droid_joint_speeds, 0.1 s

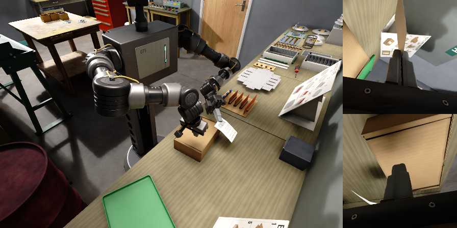R joints 102 23 -107 100 -57 16 69, 516 -78 144, -7 34 -94, -98 -20 0, 0. L joints 52 39 -92 126 30 -47 -30, 541 65 154, 80 -55 -23, 32 7 95, 0. Torso joints 777. Base. Camera 862 -543 776, -55 50 -66, 68 73 -1

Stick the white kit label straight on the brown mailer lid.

[0.00, 0.01, 0.00, 0.01, 0.00, -0.01, 0.00, 1.00, -1.07, -0.86, 0.35, 0.33, 1.39, -0.15, -2.37, 1.00, 0.001, 0.000, 0.000, 0.00]
